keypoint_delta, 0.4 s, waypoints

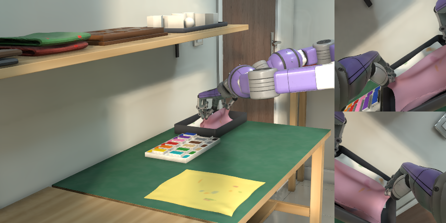R 232 470 2070, -26 95 16, -81 -30 50, 0, tips 17 32 124, 23 44 124, 6 43 123, -10 43 56. L 131 470 1904, -25 95 16, 81 30 -50, 0, tips 16 -38 123, 24 -47 125, 6 -46 124, -10 -43 56. Base. Camera 544, -1 23 97, 100 3 0

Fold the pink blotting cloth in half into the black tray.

R468527520510502494509504494t505542477i493483490m497484488r500500500 L468527519507502496507503496t506460477i491520489m497519487r500501501 B500500500
